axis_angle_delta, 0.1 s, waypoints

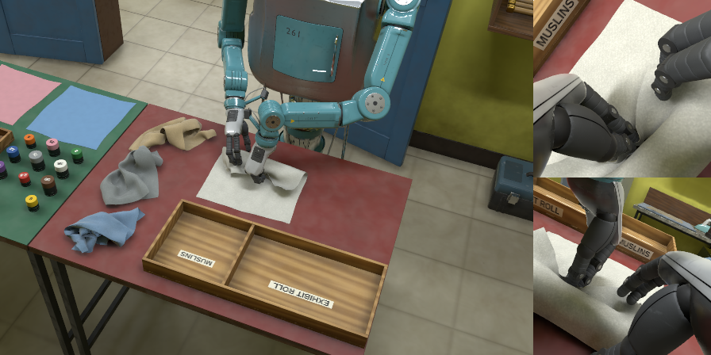R 375 -108 796, 22 36 -91, 98 -6 21, 71, tips 15 4 125, 21 89 126, 4 90 126. L 421 -39 779, -42 8 -90, -89 18 43, 0, tips 13 -45 124, 22 -48 125, 3 -50 127. Base. Camera 1647 282 2025, -69 -17 -70, -29 95 6

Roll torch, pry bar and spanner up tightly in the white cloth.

right position: 0.0 0.0 -1.5; rotation: -0.20 0.35 0.91 0.1; gripper: 7.1; thumb: 0.0 -0.1 0.0; index: 0.0 0.0 0.0; middle: 0.0 0.0 0.0
left position: 0.0 0.0 0.0; rotation: 0.40 0.92 0.06 0.9; thumb: 0.7 -3.1 -1.6; index: -0.4 2.1 -1.0; middle: 0.2 1.3 -0.7
base: 0.0 0.0 0.0
